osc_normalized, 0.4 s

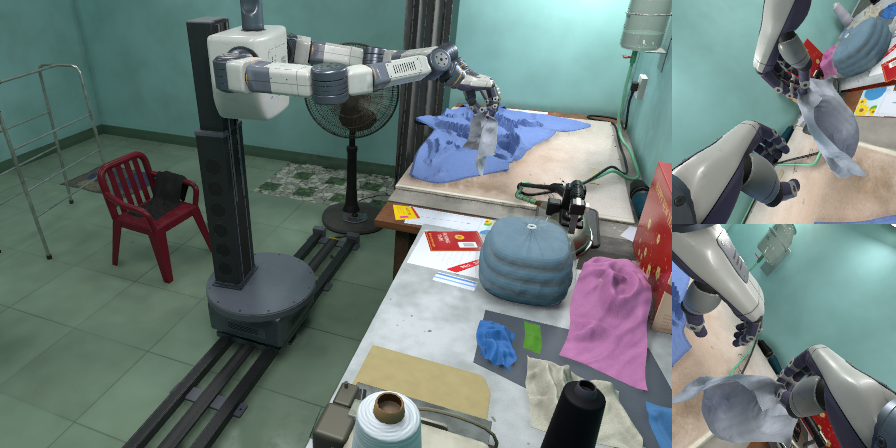R 811 -68 1053, 41 0 -91, 84 39 37, 0, tips 16 43 122, 20 57 125, 4 54 124, -12 51 122, -28 52 109. L 801 62 1024, 39 1 -92, -73 60 -31, 39, tips 15 -20 124, 21 -74 126, 4 -74 125, -13 -75 121, -28 -77 109. Base. Camera 771 -1627 1484, -23 85 -47, 96 26 0

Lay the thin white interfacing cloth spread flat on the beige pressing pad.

[0.000, 0.000, 0.000, 0.000, 0.000, 0.000, 1.00, 0.000, 0.000, 0.000, 0.000, 0.000, 0.000, 0.000, 0.000, 0.000, 0.000, 0.000, 0.000, 0.000, 0.000, 0.000, 0.000, 0.000, 0.000, 0.000, 0.000, 0.000, 0.19, 0.000, 0.000, 0.000, 0.000, 0.000, 0.000, 0.000, 0.000, 0.000, 0.000, 0.000, 0.000, 0.000, 0.000, 0.000, 0.092, 0.783, 0.107]
